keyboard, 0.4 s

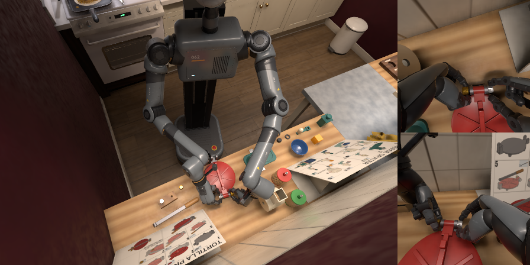R 131 1028 178, 56 82 6, 3 5 -100, 9, tips 17 28 124, 25 64 126, 6 44 75, -13 40 66. L 204 1033 195, -59 67 44, -44 -73 53, 9, tips 17 -29 124, 25 -65 125, 6 -44 75, -13 -40 67. Base. Camera 1070, 3 89 45, 100 -4 0

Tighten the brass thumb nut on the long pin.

R> x7 thumb 0 5 -1 index 1 1 0 L> x5 thumb 0 -3 0 index 0 -3 0
